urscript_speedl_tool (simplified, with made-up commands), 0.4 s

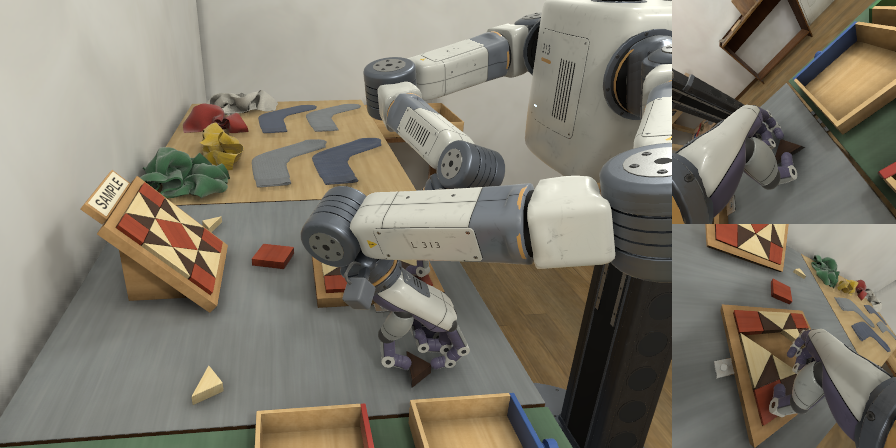R 94 456 783, -2 100 -1, -77 -1 63, 29, tips 16 16 107, 16 78 108, 6 43 70, -10 40 61, -22 41 55. L 106 468 556, -1 100 1, -100 -1 0, 13, tips 17 -26 107, 17 -66 108, 6 -44 71, -10 -40 64, -21 -40 58. Camera 475, 0 43 90, 100 0 0

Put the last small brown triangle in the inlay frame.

right: speedl(in_tool([0.023, 0.074, -0.073, 0.00, 0.00, -0.15]), a=5)
right: rq_move(176)
right: set_thumb([0.000, 0.000, 0.000])
right: set_index([0.000, 0.000, 0.000])
right: set_middle([0.000, 0.001, 0.002])
right: set_ring([0.000, 0.000, 0.007])
right: set_little([-0.001, 0.000, 0.002])
left: speedl(in_tool([-0.038, 0.013, -0.094, 0.00, 0.02, -0.45]), a=5)
left: rq_move(255)
left: set_thumb([0.000, 0.005, 0.004])
left: set_index([0.000, -0.002, 0.005])
left: set_middle([0.000, 0.000, -0.011])
left: set_ring([0.000, 0.000, -0.010])
left: set_little([0.000, -0.001, -0.007])
